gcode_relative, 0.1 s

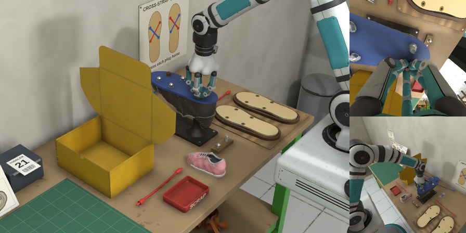R 576 -15 1012, 0 -1 -100, -78 62 0, 8, tips 0 -12 146, 9 2 144, 1 12 145, -10 8 146, -10 -8 147. Base. Camera -311 1224 1906, 53 -65 -55, -77 -64 3

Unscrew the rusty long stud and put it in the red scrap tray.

G91 G1 X0.4 Y0.0 Z1.6 A0.0 B0.0 C0.0 S8.0
M100 (thumb) 0.0 -2.5 1.1
M100 (index) 4.1 0.6 1.6
M100 (middle) 0.6 3.3 1.1
M100 (ring) -2.5 2.7 1.7
M100 (little) -4.2 -2.5 2.1
